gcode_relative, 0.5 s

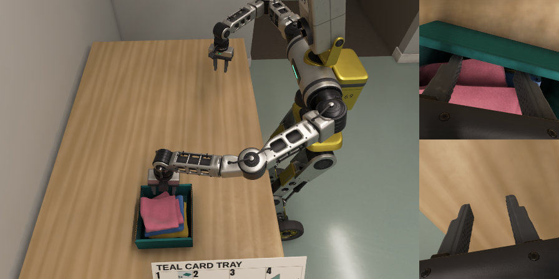R 345 -346 132, -1 0 -100, 93 -36 -1, 40. L 618 279 68, 11 0 -99, -99 3 -11, 62. Base. Camera 484 865 1128, -4 -61 -79, -100 7 0

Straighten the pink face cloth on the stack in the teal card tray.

T2 G91 G1 X0.4 Y0.1 Z-12.0
